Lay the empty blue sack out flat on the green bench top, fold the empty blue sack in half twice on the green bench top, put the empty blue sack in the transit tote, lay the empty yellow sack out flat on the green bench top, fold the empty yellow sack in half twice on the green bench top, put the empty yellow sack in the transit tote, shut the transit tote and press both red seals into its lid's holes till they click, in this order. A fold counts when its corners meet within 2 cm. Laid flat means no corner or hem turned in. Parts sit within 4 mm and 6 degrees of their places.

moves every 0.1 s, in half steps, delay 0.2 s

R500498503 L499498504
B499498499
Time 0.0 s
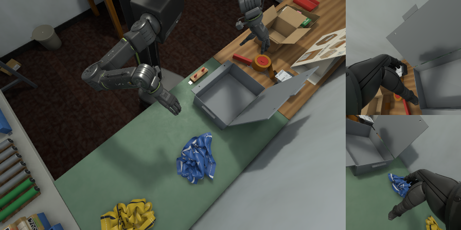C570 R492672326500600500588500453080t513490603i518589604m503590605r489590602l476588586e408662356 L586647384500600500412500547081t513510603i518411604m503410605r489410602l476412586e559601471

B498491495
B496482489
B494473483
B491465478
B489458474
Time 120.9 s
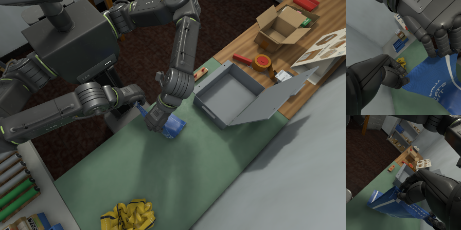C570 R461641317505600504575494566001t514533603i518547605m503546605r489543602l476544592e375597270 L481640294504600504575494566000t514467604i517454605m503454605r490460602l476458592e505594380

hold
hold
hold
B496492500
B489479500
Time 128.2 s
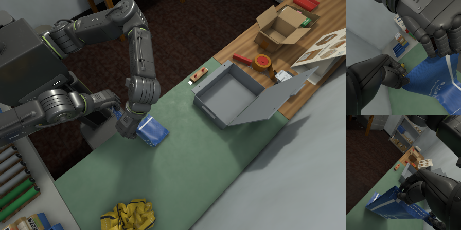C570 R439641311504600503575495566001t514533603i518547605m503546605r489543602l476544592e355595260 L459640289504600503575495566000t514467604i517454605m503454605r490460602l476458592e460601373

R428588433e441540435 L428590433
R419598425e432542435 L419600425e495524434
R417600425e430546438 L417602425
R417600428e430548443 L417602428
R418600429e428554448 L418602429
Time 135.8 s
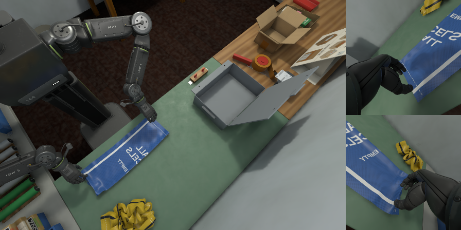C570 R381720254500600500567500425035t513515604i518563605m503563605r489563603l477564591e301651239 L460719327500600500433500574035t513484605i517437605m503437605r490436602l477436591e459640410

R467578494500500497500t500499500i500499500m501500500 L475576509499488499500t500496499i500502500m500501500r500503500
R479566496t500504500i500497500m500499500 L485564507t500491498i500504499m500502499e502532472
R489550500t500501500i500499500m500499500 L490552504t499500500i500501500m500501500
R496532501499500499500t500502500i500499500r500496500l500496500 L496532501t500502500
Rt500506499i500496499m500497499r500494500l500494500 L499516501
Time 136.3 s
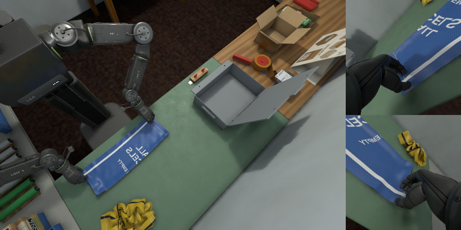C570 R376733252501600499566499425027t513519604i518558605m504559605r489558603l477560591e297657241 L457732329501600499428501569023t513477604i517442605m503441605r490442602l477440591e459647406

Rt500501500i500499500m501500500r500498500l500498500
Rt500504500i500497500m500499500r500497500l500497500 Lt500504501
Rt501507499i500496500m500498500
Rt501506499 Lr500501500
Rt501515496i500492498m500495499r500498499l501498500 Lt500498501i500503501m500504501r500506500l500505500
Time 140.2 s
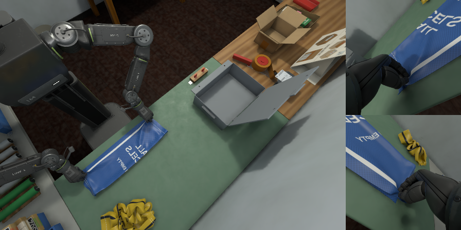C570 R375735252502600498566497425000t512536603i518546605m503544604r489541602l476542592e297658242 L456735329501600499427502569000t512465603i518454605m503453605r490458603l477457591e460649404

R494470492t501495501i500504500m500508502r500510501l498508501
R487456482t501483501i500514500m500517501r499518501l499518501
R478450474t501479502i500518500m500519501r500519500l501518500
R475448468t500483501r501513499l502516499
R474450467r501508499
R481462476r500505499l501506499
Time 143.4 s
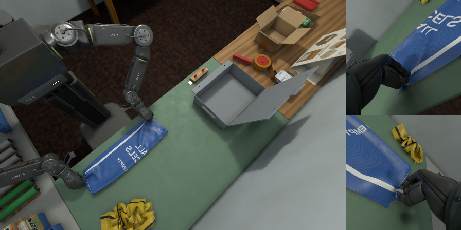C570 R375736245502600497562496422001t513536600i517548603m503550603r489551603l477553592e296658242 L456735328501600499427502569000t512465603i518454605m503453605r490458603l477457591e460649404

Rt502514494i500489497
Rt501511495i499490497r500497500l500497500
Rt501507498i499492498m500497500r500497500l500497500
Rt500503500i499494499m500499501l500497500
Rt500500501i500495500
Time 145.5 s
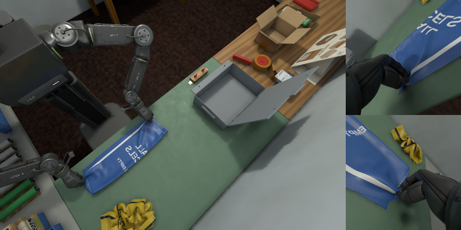C570 R374735245503600496562495422000t513534603i518547605m504544605r489540603l476542592e295657242 L456735328501600499427502569000t512465603i518454605m503453605r490458602l477457591e460649404

R499452504503494503500i499493498m500497499e493468490 L508454489500506500500
R499434504503492503500 L512434484500508500500
R499430504503490503500r500499500l500499500 L512428484500510500500
R499448504t500508497 L508444489
hold
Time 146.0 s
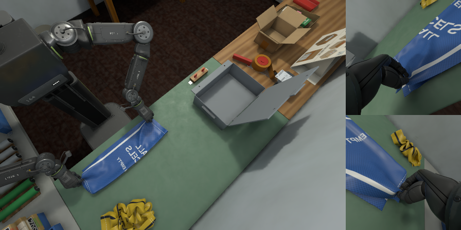C570 R375728246502600497564497423000t513533604i517547606m503544605r489540603l476542592e294654241 L457729326501600499429502571000t512465603i518454605m503453605r490458602l477457591e460646405

R499488501501498501500
hold
hold
hold
hold
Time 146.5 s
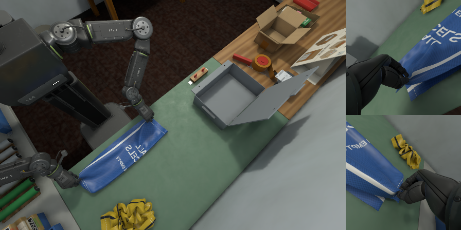C570 R375723246501600498566498425000t513533604i517546606m503544605r489539603l476541592e293650240 L458723325501600499431501573000t512465603i518454605m503453605r490458602l477457591e460643407

R510464487 L512464484
R524430473 L528430466501502501500
R533400460501500501500e508448486 L540400450
R536390457e511442486 L544390445501504501500e514456480
R537386455 L544386445
R536384457 L543384447500504500500
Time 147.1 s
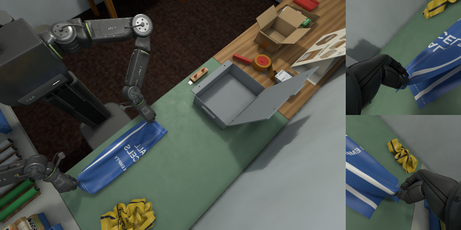C570 R378713242501600499566499425000t513533604i517546606m503544605r489539603l476541592e293646239 L463713320500600499432501573000t512465603i518454605m503454605r490458602l477457591e461640406

R535382458 L541380448
R530380460 L537378453500504500500
R528378463e517446494 L535376458499502499500
R523374467497500497500 L529374464497502497500
R522370471496500496500 L524372470496500496500
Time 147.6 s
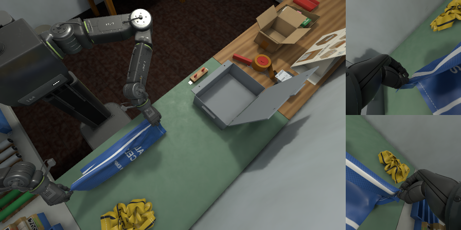C570 R385690233500600499566499425000t513534604i517546606m503544605r489539603l476541592e295636237 L471690310500600500433500575000t513465603i518454605m503454605r490458602l477457591e463632402

R517370474494500494500 L519370474494500494500e503458483
R515368476494500494500e510436501 L517368477494500494500e501456482
R515368476494500494500e509422506 L517368477494500494500e501454479
R515368476494500494500e513412510 L517368477494500494500
R514374477494500494500e510416513 L515374479494500494500
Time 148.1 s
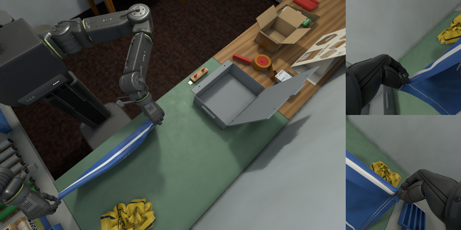C570 R389665227503600497566496425000t513534604i517546606m503544605r489539603l476541592e296625236 L476665303503600497434504575000t513465603i518454605m503454605r490458602l477457591e463624399

R510408484e509438511 L511408486
R504446493 L504446493
hold
hold
hold
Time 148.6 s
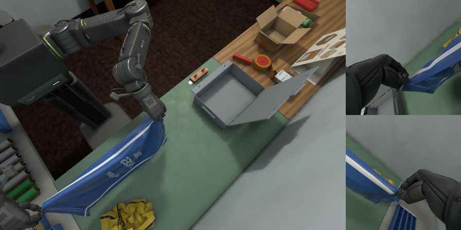C570 R392646223506600494566492425000t513534604i517547606m503544605r489539603l476541592e298611238 L479646300505600494434508575000t513465603i518454605m503454605r490458602l477457591e463617395

hold
hold
B500502500
B500510500
L500500503 B501523499
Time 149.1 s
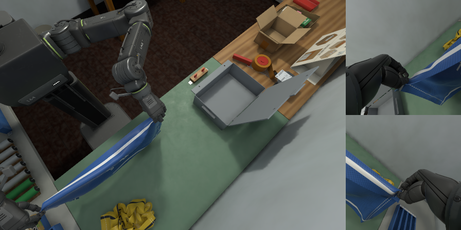C570 R392645223506600494566492425000t513534604i517547606m503544605r489539603l476541592e298610238 L479646300505600494434508575000t513465603i518454605m503454605r490458602l477457591e463616395

R503498506 B501536499
B501547499
B502555499
B502560498
B502562498
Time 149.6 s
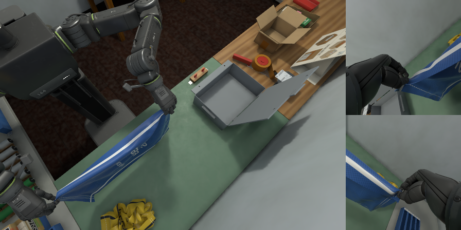C570 R404646233506600494566492425000t513534604i517547606m503544605r489539603l476541592e308610247 L491646309506600494434508575000t513465603i518454605m503454605r490458602l477457591e473617404

B502561499
B502557499
B501550499
B501541499
B501530499
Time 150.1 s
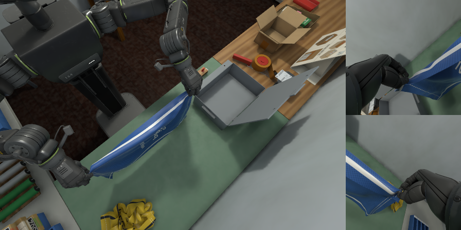C570 R427645253505600494565492425000t513534604i517547606m503544605r489539603l476541592e331610267 L515646328505600494434508575000t513465603i518454605m503454605r490458602l477457591e497617422

B501517499
hold
hold
hold
hold
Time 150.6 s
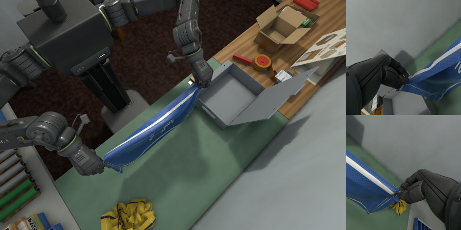C570 R435646259505600494565492425000t513534604i517547606m503544605r489539603l476541592e340611275 L523646335505600494435508575000t513465603i518454605m503454604r490458602l477457591e508616430

hold
hold
hold
hold
hold
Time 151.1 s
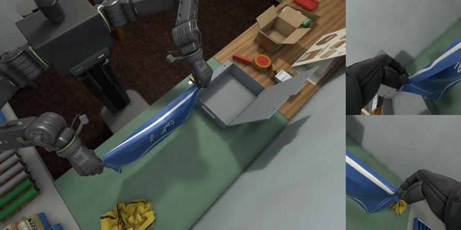C570 R435645259505600494565492425000t513534604i517547606m503544605r489539603l476541592e341610275 L523646335505600494435508575000t513465603i518454605m503454604r490458602l477457591e508617430

hold
hold
hold
hold
hold
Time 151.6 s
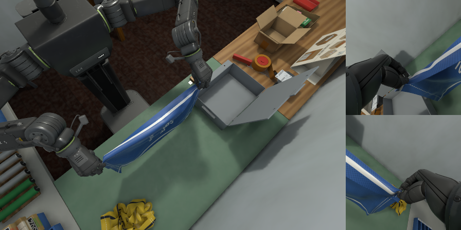C570 R434646259506600494565492425000t513534604i517547606m503544605r489539603l476541592e341610275 L522646334505600494435508575000t513465603i518454605m503454605r490458602l477457591e508617430

hold
hold
hold
hold
hold
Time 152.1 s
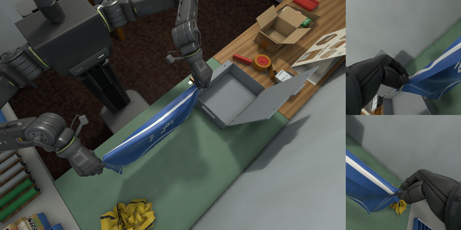C570 R434646259506600494565492425000t513534604i517547606m503544605r489539603l476541592e341610275 L522646334505600494435508575000t513465603i518454605m503454604r490458602l477457591e508617430

R528500471494500494500 L526500473494500494500
R557500441487500488500 L554500444487500488500
R582502415483500483500 L579502418483500483500
R592506405478500482500e572516492 L590502406480500481500
R593504404477500481500e575514494 L592502405477500481500
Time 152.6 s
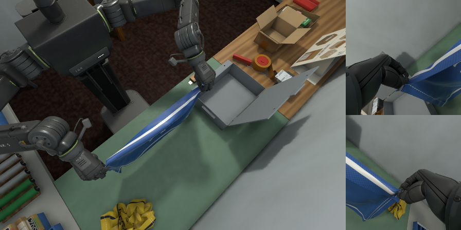C570 R439645254509599490565487425000t513534604i517547606m503543605r489539603l476541592e343611275 L527646330509599490435513575000t513465603i518454605m503454605r490458602l477457591e508617428

R593502404476498479500e576514499 L590500406476498479500
R592502405477498478500 L589500408476498479500
R592502405477498478500 L589500408477498478500t501494498e494512411
R593504404477500478500 L590502406477500478500
R587504406477500481500 L586502411477500478500
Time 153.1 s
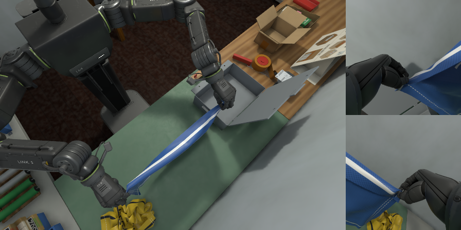C570 R456646236519596478563471428000t513534604i517547606m503544605r489539603l476541592e358613273 L544646312519596478437529572000t513465603i518454605m503454605r490458602l477457591e509619413

R564502434481500485500 L562500435
R533500463
L510496490494498494500
hold
hold
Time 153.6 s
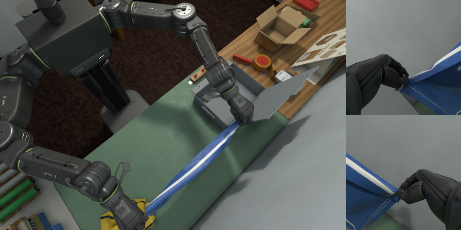C570 R472647219529590467560456433000t513534604i517547606m503544605r489539603l476541592e373619275 L559647295529590467441544568000t513465603i518454605m503454605r490458602l477457591e507622398

R499500501
L500500500
hold
hold
hold
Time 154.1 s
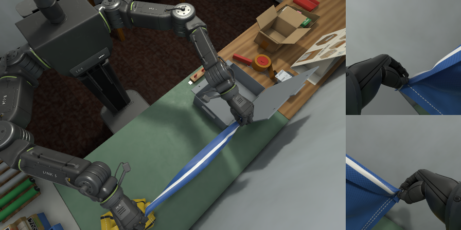C570 R472647218530589466559454433000t513534604i517547606m503544605r489539603l476541592e374619275 L559647295530589466441545567000t513465603i518454605m503454605r490458602l477457591e507622397

hold
hold
hold
hold
hold
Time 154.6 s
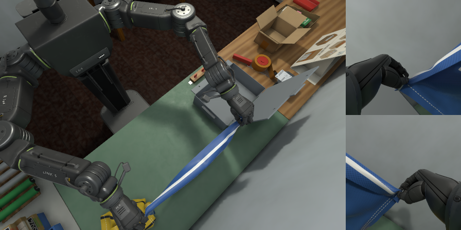C570 R472647218530589466559454433000t513534604i517547606m503544605r489539603l476541592e374619275 L559647295530589466441545567000t513465603i518454605m503454605r490458602l477457591e507622397

hold
hold
R503542500 L501522499499500499500
R503584500499500499500e511542500 L503546500
R483608523504500501500e489546492 L482568522503500503500
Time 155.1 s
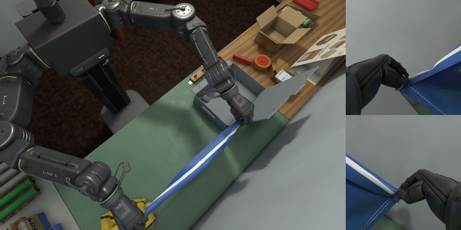C570 R472647218530589466559454433000t513534604i517547606m503544605r489539603l476541592e374619275 L559647295530589466441545567000t513465603i518454605m503454605r490458602l477457591e507622397

R456602552510500507500e459532485 L457578550509500508500
R428582581516500512500 L429572579516500512500
R411566595517500517500 L413566596519500515500
R407562599519500518500 L407564602520500517500
R410566596520500519500e435508493 L408570601520500519500e504510582
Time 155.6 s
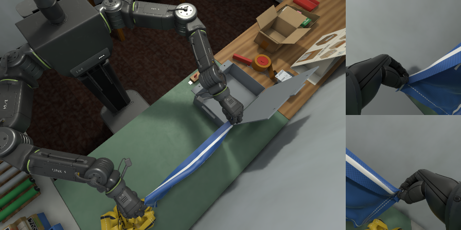C570 R467666226527592470560460431000t513534604i517547606m503543605r489539603l476541592e368625273 L554660302527591470439540568000t513464603i518456604m503454605r490458602l477457591e509627404

R418574591522500518500e441510495 L414580595520502519500e501512576
R422578586522500518500e449512498 L417586589519502518500e498510565
R425582581520500517500e456520499 L420592586519502518500e495518557
R428584578517500517500e460522501 L421596585517500517500
R429588576517498517500e468528502 L421600585517500517500
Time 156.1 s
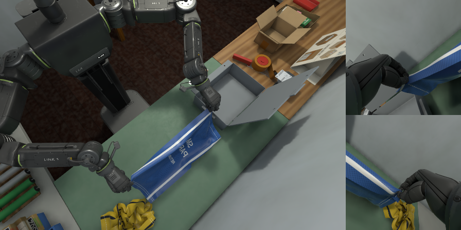C570 R452678243517597481564474427000t513534604i517547606m503543605r489539603l476541592e354628272 L538673320518596481436526572000t513464603i518456604m503454605r490458602l477457591e510629421

R431590575517498517500e470526502 L424600585517500517500
R431588575517500517500 L424602585517500517500
R432588573516500515500 L424602585517500517500
R431588575517500514500 L424602582517500514500
R433588575517500514500 L424600582519500515500
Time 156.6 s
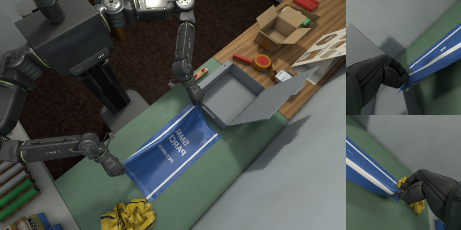C570 R437697260506600493566491425000t513534604i517546606m503543605r489539603l476541592e346633272 L522695339506600493434510575000t513464603i518456604m503454605r490458602l477457591e508634432

R431590578520500517500 L425600581520500517500
R429590576522500521500e490526504 L426600579522500521500
R431588575526500525500 L436596572526500525500
R438586568529500525500 L446592562527500526500
R458584546519500515500 L465586539517500517500e502520480
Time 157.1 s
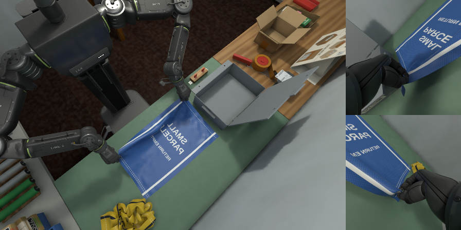C570 R423715275495600506566508425000t513534604i517546606m503543605r489539603l476541592e342640273 L507715355495600506434493575000t513464603i518456604m503454604r490458602l477457591e506639439

R483582520504500504500 L485582516504500504500
R510570490490500490500 L504570493490500490500
R526556470481500485500 L517554480483500483500
R525534471484500485500 L515534481484500485500
R517516483
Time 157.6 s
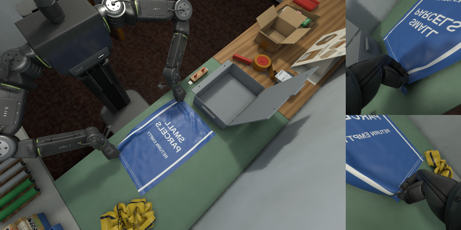C570 R418732281489599513565517426000t513534604i517546606m503543605r489539603l476541592e343646274 L503732361489599512434484574000t513464603i518456604m503454604r490458602l477457591e506644436

R507504493
L500500500
hold
hold
hold
R497502503496500496500 L496502504496500496500
